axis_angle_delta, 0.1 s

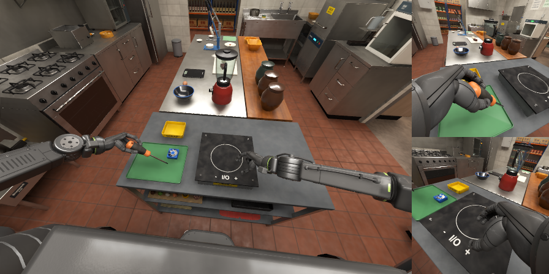R 418 -112 173, -13 50 -85, 97 25 0, 44, tips 12 11 104, 20 67 105, 5 68 105, -8 34 55, -18 33 50. L 419 327 249, -1 -71 -71, -100 1 1, 24, tips 12 -19 104, 19 -53 105, 5 -58 104, -9 -36 47, -18 -35 43. Base. Head 6 51. Camera 129 15 723, 62 6 -78, 10 -99 0

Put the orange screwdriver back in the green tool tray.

right position: 0.0 -0.2 0.0; rotation: 1.00 -0.09 -0.01 0.2; gripper: 4.4; thumb: 0.0 0.0 0.0; index: 0.0 0.0 0.0; middle: 0.0 0.0 0.0; ring: 0.0 0.0 0.0; little: 0.0 0.0 0.0
left position: 0.0 -0.2 0.1; rotation: 0.99 -0.14 -0.05 0.1; gripper: 0.8; thumb: 0.1 -1.9 -0.5; index: -0.1 0.4 -0.1; middle: 0.0 1.3 -0.5; ring: 0.0 0.1 0.0; little: 0.0 0.0 0.0
base: 0.4 1.7 0.0
